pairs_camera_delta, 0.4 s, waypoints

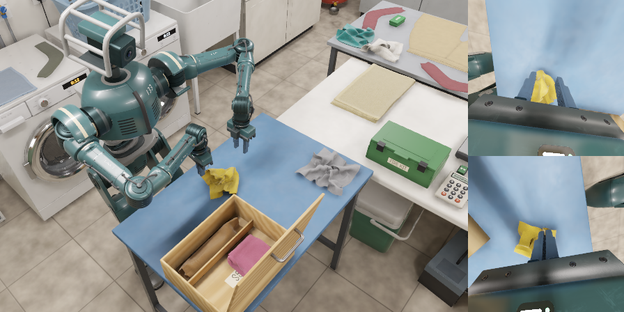R -129 63 1610, 3 69 72, -64 -54 55, 3. L 28 -35 1659, 0 73 68, 74 46 -49, 38. Base. Camera 2084, -4 -70 -72

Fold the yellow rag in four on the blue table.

R: position x=-6 y=-29 z=-60 rotation rx=+0.1 ry=+1.6 rz=+1.2 grip=+3 | L: position x=+0 y=+1 z=+0 rotation rx=-0.3 ry=-0.1 rz=+0.2 | base forward=+0 left=+0 turn_left=+0.0
